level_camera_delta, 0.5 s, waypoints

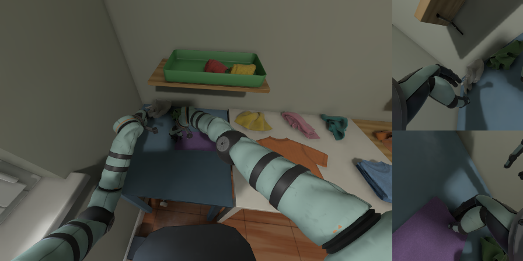R -94 587 438, 18 98 12, -98 17 6, 13, tips 13 27 105, 18 52 106, 4 52 106. L -238 463 446, -6 93 37, 17 37 -91, 35, tips 13 -16 105, 18 -63 105, 3 -63 105. Base. Head -3 41. Camera 1345, 1 76 65, 100 -1 0

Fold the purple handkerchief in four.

R502500499500500499512t500492500i500508500m500507500 L501500500500500500499t500500500i500500500m500500500 B501500501
